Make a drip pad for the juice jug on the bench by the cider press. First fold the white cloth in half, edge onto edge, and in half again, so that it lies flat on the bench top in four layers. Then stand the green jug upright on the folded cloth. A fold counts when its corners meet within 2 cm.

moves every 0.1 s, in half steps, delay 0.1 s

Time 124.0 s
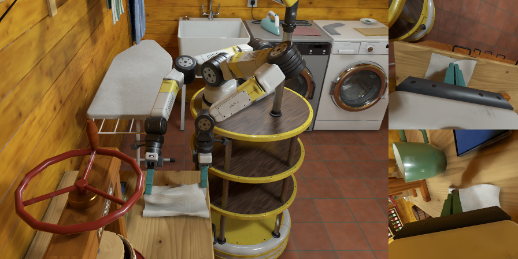C532 R457735503492571430495570571002e491658629 L511731511500598482502482402002e580609534

Le450448499
Le439440500
Le437444501
Le434448503
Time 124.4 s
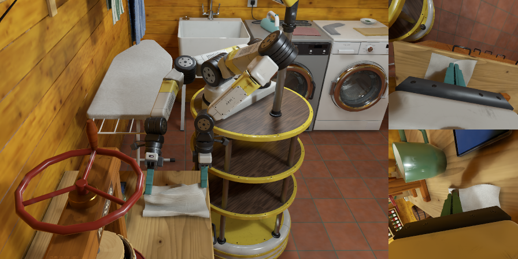C532 R457735503492571430495570571002e491658629 L511731511500598482502482402002e568598534

Le434452503
Le434458505
Le434462505
Re500510500 Le451474504
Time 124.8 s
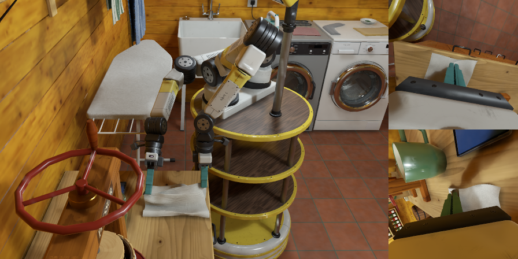C532 R457735503492571430495570571002e491658629 L511731511500598482502482402002e558590535

Re501520504
Re501526504
R500500506506500500500 L504506507
R499506518517500499500 L504518514496500501500e524530484
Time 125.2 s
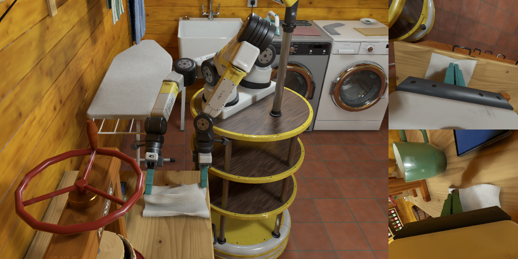C532 R457735504492572431495569573002e492661630 L511731512500598483502483402002e552587536

R501510525523500499500 L504526520492500500500e534544477
R501512525528502498500 L504526520490500499500e522544475
R499510523524502497500 L504524520492500500500e509536478
R500510519515500498500 L503522518496500501500e508532481
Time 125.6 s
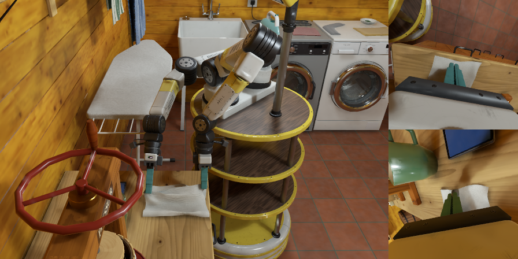C532 R457738508493582443496556582002e493658626 L512737515501597477501477403002e557594532

R502510515511500499500 L502520513496500501500e510532482
R502512513508500500500e505512491 L503520511e510534482
R501510509506500500500e504516495 L501514509
L501506504
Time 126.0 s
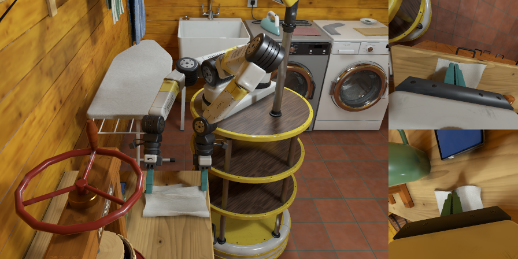C532 R457741511494586450497550587002e494658624 L512741518500597475501475403002e560601528

L501500502
hold
hold
R502498501499500502533 L502498501500500500540
L502500501500500500540
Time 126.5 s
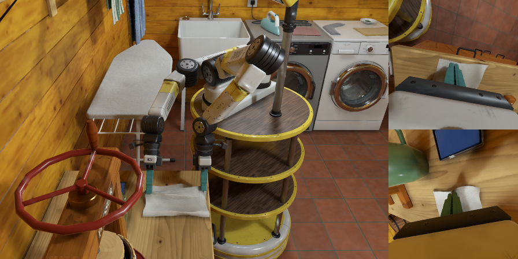C532 R457741511495587451497549587002e494659624 L512742518500597475501475403002e560602528

L502500501500500500540
L502498501500500500540
L502498501498500499540
hold
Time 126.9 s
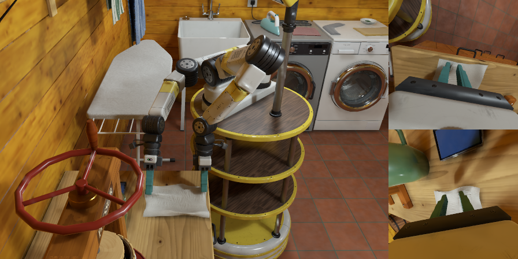C532 R457741511494587450497549587035e494659624 L512742518501597475501475403042e560603528

hold
hold
R502496501500500500515 L500498500500500500510
R502494501 L500496500
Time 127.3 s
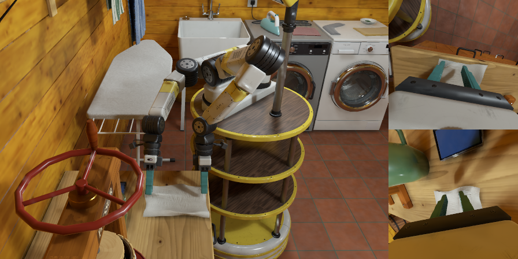C532 R457741511494587450496549587035e494659624 L512742518501597474501474403059e560603528

R502490501500500500525 L502492501
R502484501 L502486501
R502472501 L502474501
R502462501 L502460501
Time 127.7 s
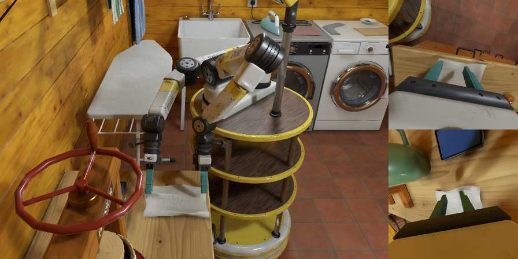C532 R457738511494587451497549587058e493656624 L512739518501597474501474403060e559599530

R502450501 L502448501
R502440501 L502440501e475426547
R502452501 L502452501e475440540
R502476501 L499478502e486472519
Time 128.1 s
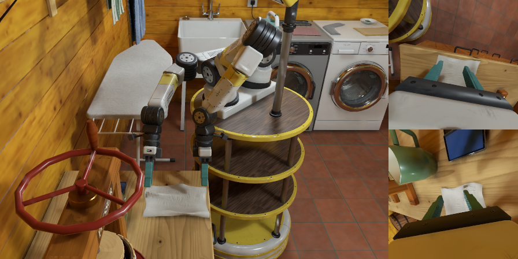C532 R457727511494587450496549587060e493650625 L512728518501597474501474403060e555585539

L502496501e497496503
hold
hold
R504494522500514494500 L482500499504500501497
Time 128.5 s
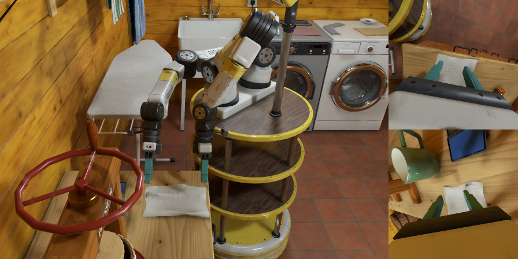C532 R457726511494587451497549587060e493649625 L512727518501597474501474403060e555584539

R507488546500528485500 L461500496508500500491
R509484566501538477500e479474562 L444500493510500501500
R515482574500546473500e479470569 L433500494514500502491
R518482577501550471500e483464568 L427500492515500500500
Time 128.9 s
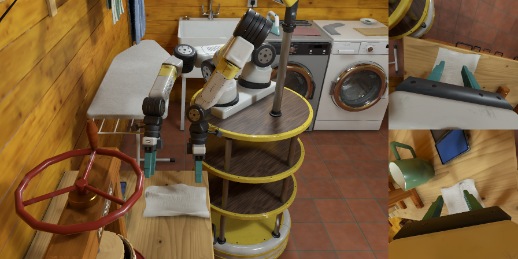C532 R458724520494587452517549586060e489645634 L504727517500598479501479402051e548584537

R524482572502550471500e489462562 L427502492515500500500
R534486561503548471500 L432506496512500502500
R544490547503548471500 L439508496508500500500
R556494536501550471500 L441510494506500500500
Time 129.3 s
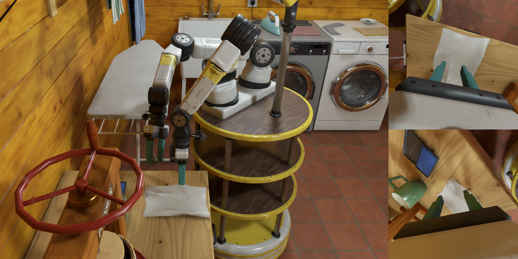C532 R464720536495589455562539569060e487634650 L486728516500600490501490400045e537590530

R565498528501550471500 L442512492506500502500
R568498525503550471500e505466512 L443512495506500502500
R570498524502550471500 L445514496506500500500
R571498522501550471500 L443514495506500500500
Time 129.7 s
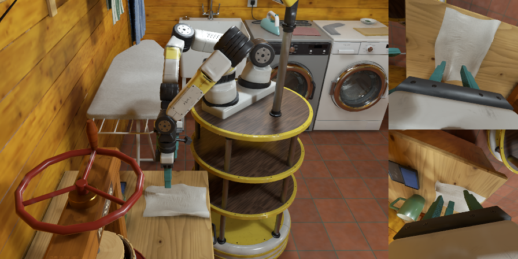C532 R477720543497590457589522539060e488625654 L473731514500600495501495400045e531598524

R569498521501548471500 L445514494506500502500
R559498518501542475500 L453512496504500501500
R548500515502534480500 L463508497504500501500
R529500509502518488500 L480504498
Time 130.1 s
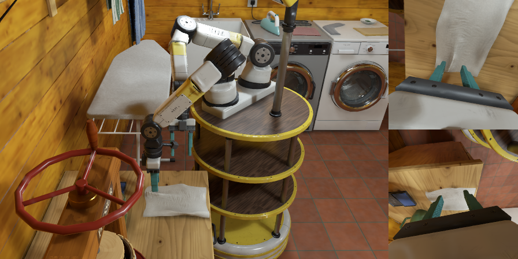C532 R489720547499590457599505510060e490618654 L463734513500600499501499400045e526604521

Re497508503
hold
R502498499500500500500
R502498499
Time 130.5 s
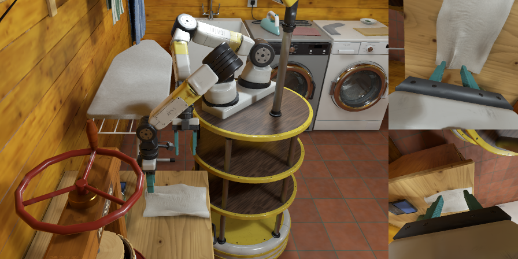C532 R493720548501591458600500502060e490618654 L460735513500600500502500400045e524606520

L502500501
L504516501
L505532504
L505538506
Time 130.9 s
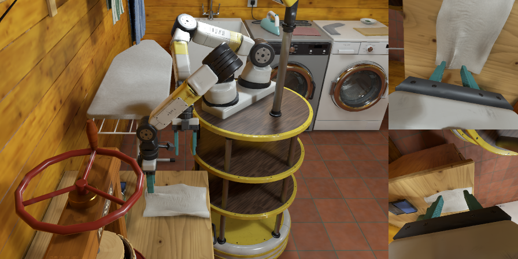C532 R493720548501591458600500502060e490618654 L460737513500600500502500400045e524609519

L505534506
L505526504
L504520501
L502518501
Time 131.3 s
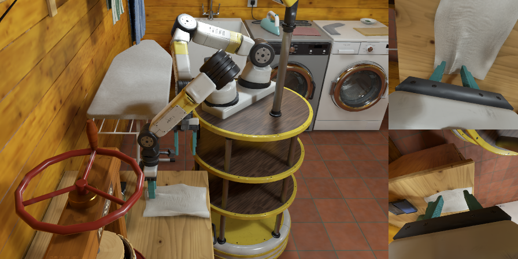C532 R493720548501591458600500502060e490618654 L461744514500600500501500400045e522612518

L502516501
L502508501
hold
L502498501500500500497
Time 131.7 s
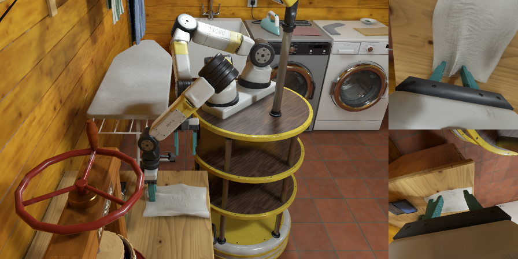C532 R493720548501591458600500502060e490618654 L461747514500600500502500400045e521614517

hold
hold
L502500501500500500509
hold
hold
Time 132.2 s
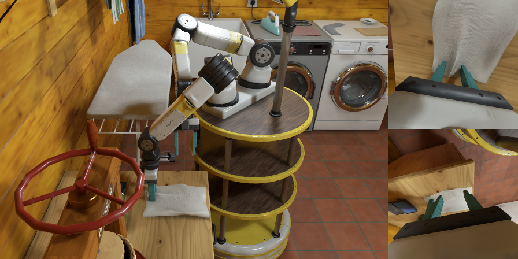C532 R493720548501591458600500502060e490618654 L461747514500600500502500400044e521615517

hold
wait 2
L502498501500500500523
hold
hold
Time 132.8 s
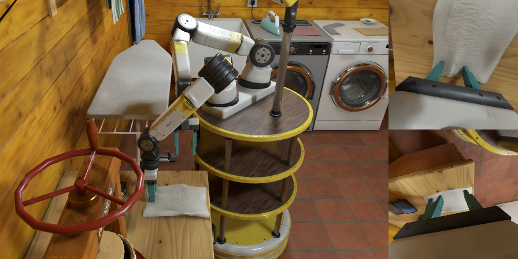C532 R493720548501591458600500502060e490618654 L461747514500600500502500400067e521614517

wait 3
L502500499500500500516
hold
L502498501
hold
hold
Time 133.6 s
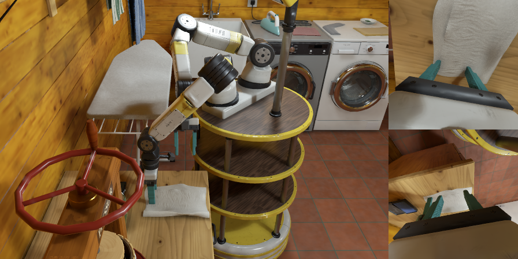C532 R493720548501591458600500502060e490618654 L461747514500600500502500400083e521615517

hold
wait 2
L502476501
L504452499
L509442497
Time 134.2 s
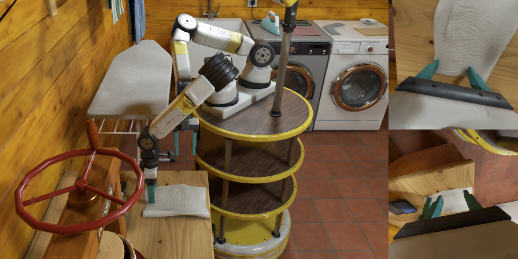C532 R493720548501591458600500502060e490618654 L461742514500600500502500400083e522611518

L516442495
L521444494
L521452494
L514472494
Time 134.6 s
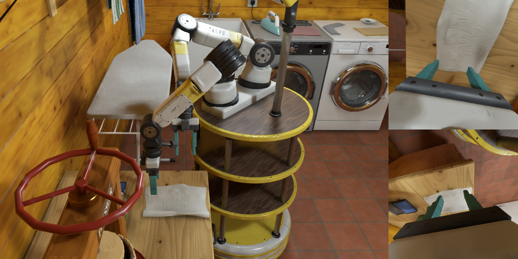C532 R493720548501591458600500502060e490618654 L464730513500600500502500400083e528602522

L507490498
hold
hold
R508504488 L520496489500480500496
R512510474 L540490479502460501489
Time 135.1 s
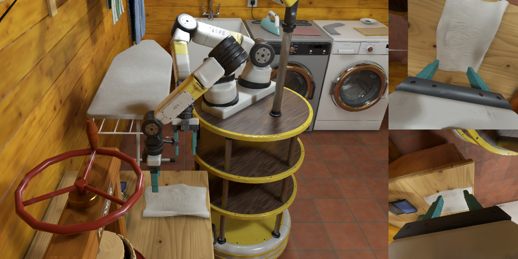C532 R493720547501591458600500502060e490618653 L465729513500600500503500400083e530601523

R516516467 L555488471502448499500
R519518464 L562486467502440499483
R520520462498500501500 L565486466502436499500
R518520462 L565488466502436499489
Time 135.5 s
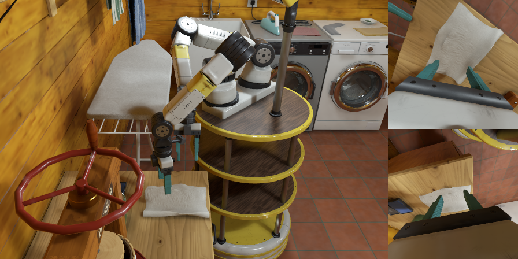C532 R496724540501591458600500502060e491620645 L477727506501600502544501410066e538597526

R518518462 L562494467503438497500
R518518462e504526461 L562502469503438497500
R516518461 L559510470501436496500
R518518462 L559516472501436498500
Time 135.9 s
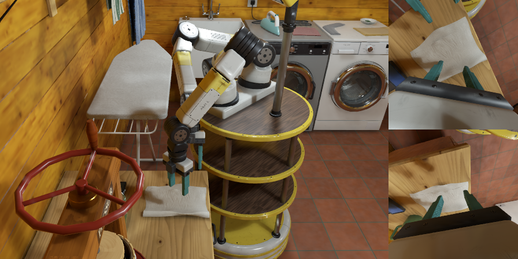C532 R499728532501590457600500502060e491624638 L489726500501600505577502436060e542595527

R520518462498500499500 L556524473502438499500
R517518465 L556528473502438499500e531526489
R513516471 L551526476501444498500e535530490
R511510478 L543522482501454498500e536530492
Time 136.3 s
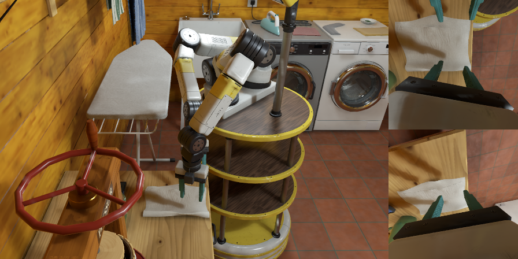C532 R503732523501590457600500502060e494629628 L502732493500600507599501485060e550600526

R507504490 L526512491501472498500e523520494
R503500497
hold
hold
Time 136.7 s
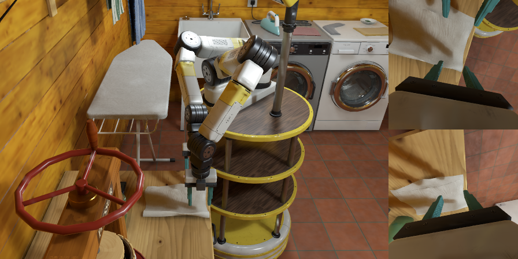C532 R504733521501590457600500502060e494629627 L507734491500600507600500502060e553602526

hold
hold
R501522498 L498520501
R499542496 L496542501e498540479
R499542496 L496542501e506544479
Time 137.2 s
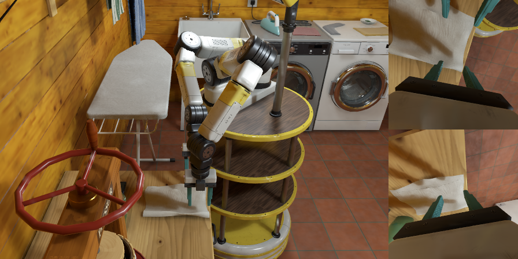C532 R504737520501590457600500502060e494632625 L506737491500600507600500502060e552606523

R499528498 L498528501e507534485
R500522500 L500522500
R502520501 L502520501
R502520501 L502520501
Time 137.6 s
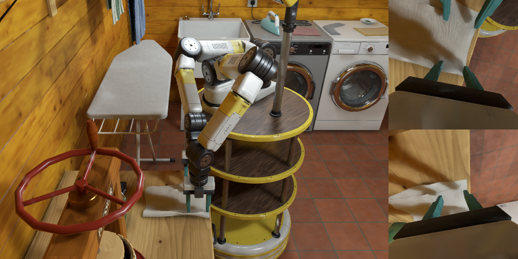C532 R504743520501590457600500502060e494636623 L506744491500600507600500502060e553611521

R502518501 L502518501
R501512502 L502510501
R501506502
hold
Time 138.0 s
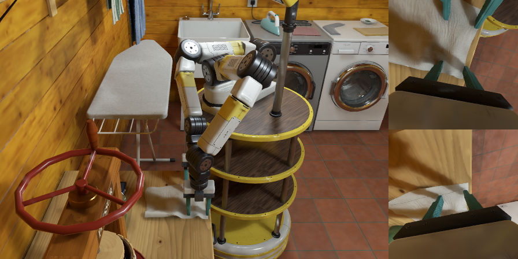C532 R504746520501590456600500502060e494637623 L506747491500600507600500502059e553613520

hold
hold
R501506502500500500494 L501502502502500501494
hold
hold
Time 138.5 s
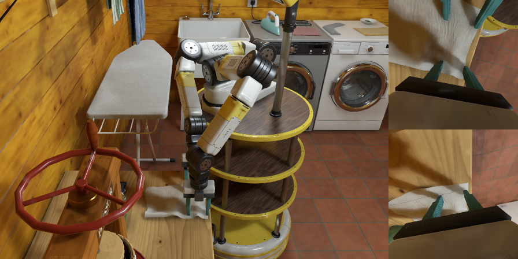C532 R504746519501590456600500502060e494637623 L506747491500600507600500502059e553613520

R501506502502500501494
L502502501500500500494
R501506502500500500494
L499502502499500502494
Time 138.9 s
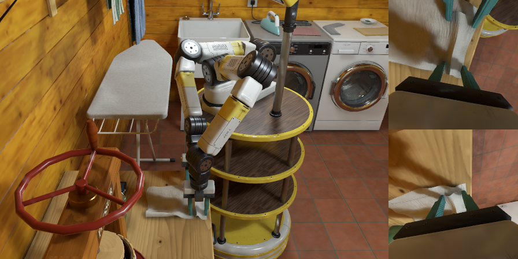C532 R504746519501590456600500502043e494637623 L506747491500600507600500502047e553613520

R501506502500500500494
L501502502500500500494
R501506502502500501494
L499502502500502500494
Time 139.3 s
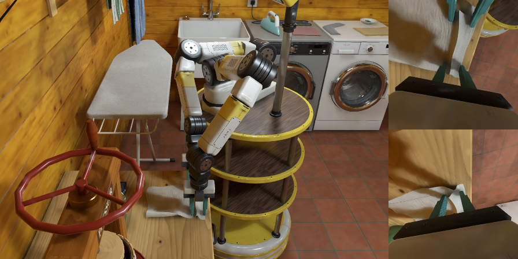C532 R504746519501590456600500502038e494637623 L506747491500600507600500502036e553613520

R503506503500500500494
L499502502501500502494
R501506504500500500494
L502502501500500500494
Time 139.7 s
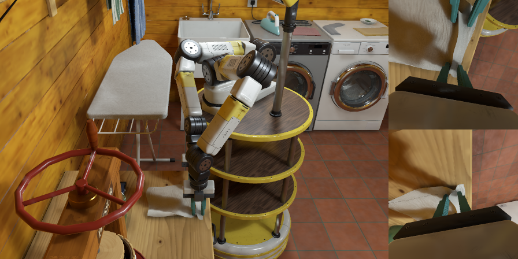C532 R504746519501590456600500502021e494637623 L506747491500600507600500502024e553613520

R501506504502500501494
L499502502499500502494
R501506502502500501495
L501502502500500500496
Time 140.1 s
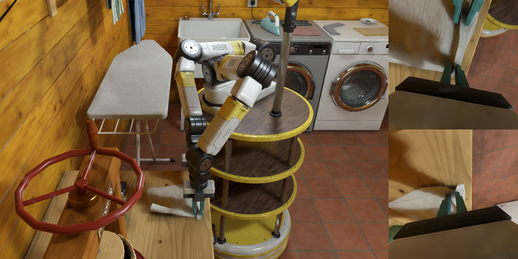C532 R504746519501590456600500502015e494637623 L506747491500600507600500502013e553613520

R503506503500500500497
L502502501500500500497
R503506503502500501497
L502502501502500501497
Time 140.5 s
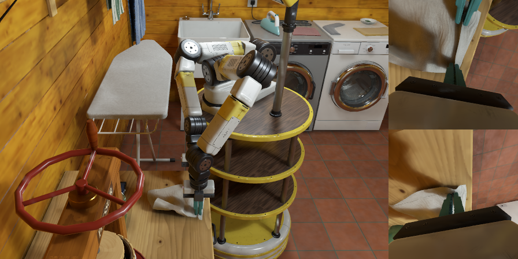C532 R503746519501590456600500502007e494637623 L505747491500600507600500502003e552613520

hold
hold
R503506503500500500497 L502502501499500502504
hold
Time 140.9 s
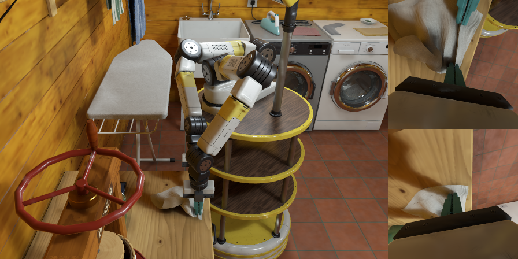C532 R503746519501590456600500502002e494637623 L506747491500600508600500502002e553613520

hold
R503506503502500499504
hold
R503506503500500500500
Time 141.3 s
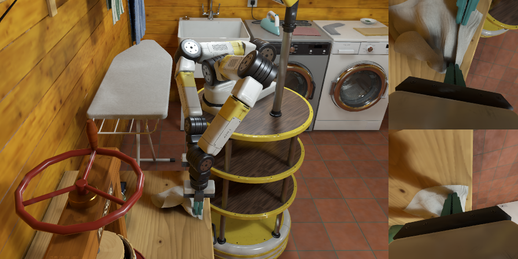C532 R503746519501590456600500502002e494637623 L506747491499600507600500502002e553613520

hold
hold
R503506503502500501513 L502502501500500500513
hold
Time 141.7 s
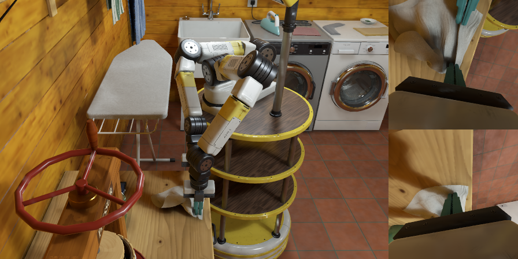C532 R503746519501590456600500502002e494637623 L506747491499600507600500502002e553613520

hold
hold
hold
hold
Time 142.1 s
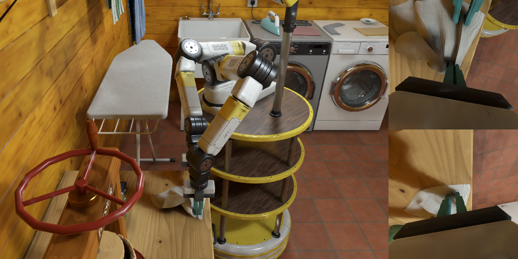C532 R503746519500590456600500502015e495637623 L505747491500600507600500502015e553613520

hold
hold
R503506503501500498515 L501502502500500500515
hold
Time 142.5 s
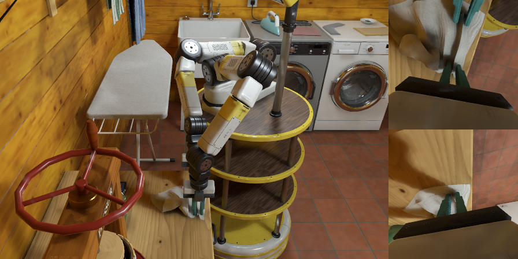C532 R503746519501590456600500502015e495637623 L505747491500600507600500502025e553613520

hold
hold
hold
hold
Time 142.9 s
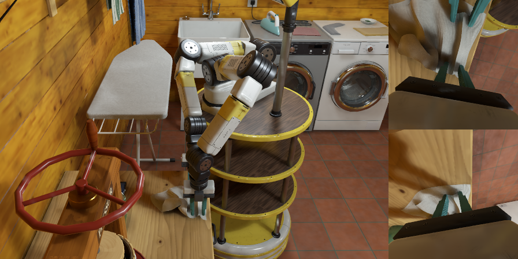C532 R503746519501590456600500502029e494637623 L505747491500600507600500502030e553613520

R503506503502500501515 L502502501500500500515
hold
hold
hold
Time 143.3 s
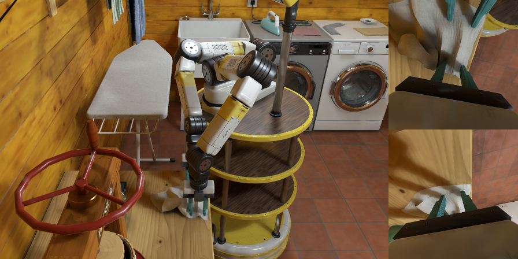C532 R503746519501590456600500502044e495637623 L505747491500600507600500502045e553613520

R501506502500500500516 L503502503500500500515
hold
hold
hold
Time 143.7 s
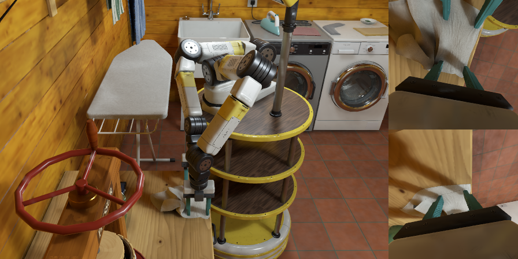C532 R504746519501590456600500502059e494637623 L506747491500600507600500502059e552613520

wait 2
R503486503e498498506 L499478502
R501466504e497486510 L498452501
R495450503e498476514 L489438496
R488446505e497474518 L479436494
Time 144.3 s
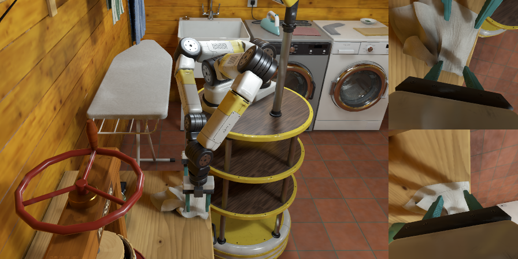C532 R503740520501590456600500502060e494634625 L504739490500600507600500502060e553607523

R479446508e495476524 L466434489
R473446513e494480527 L462434486
R474452511e494486525 L464442489
R479462508 L469452491
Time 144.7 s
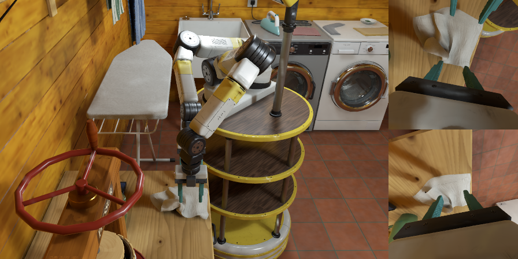C532 R498730522501590456600500502060e493630629 L498727488500600507600500502060e551602525

R488478505 L483472495
L496490501
hold
hold
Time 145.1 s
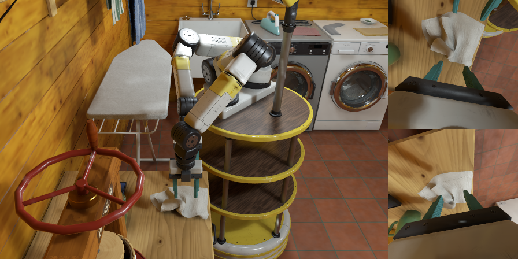C532 R496726522501590456600500502060e492628632 L494722487500600507600500502060e549600526

R512508481489500501500 L494498500499520502500
R523516459477500501500 L484496499499542502503
R530520451468500501500e499526489 L475494499499556502500
R529520448466500500500e496538493 L473494500499562502504
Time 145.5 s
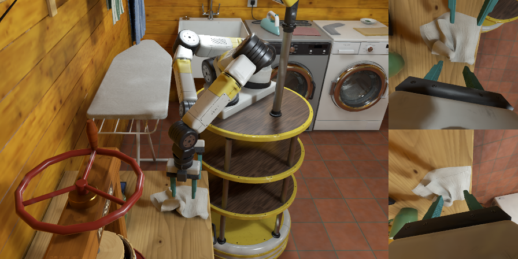C532 R499728516501584446600500502060e493629631 L491721487501600507598500481060e549601525

R530522449467500498500e490564497 L472496502497564503500
R530522451469500499500e487596509 L472496502497564503505
R520522456479500500500e493592504 L474496503499564502500
R509520463487500500500e502562488 L478498504499560502500
